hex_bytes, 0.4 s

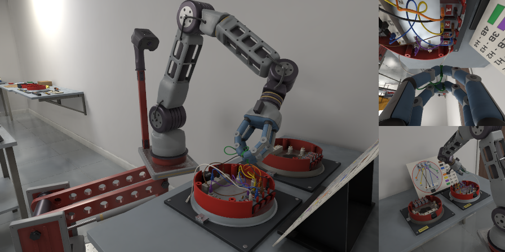R 141 246 590, -47 73 -49, 72 -1 -70, 0, tips 18 -8 146, 18 7 144, -18 10 147, -18 -5 145. Base. Camera 414, -1 27 96, 100 2 0

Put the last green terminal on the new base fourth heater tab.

90B810A8380B7CA7FCFFF8007A085380087F88780087A893800781892800800800
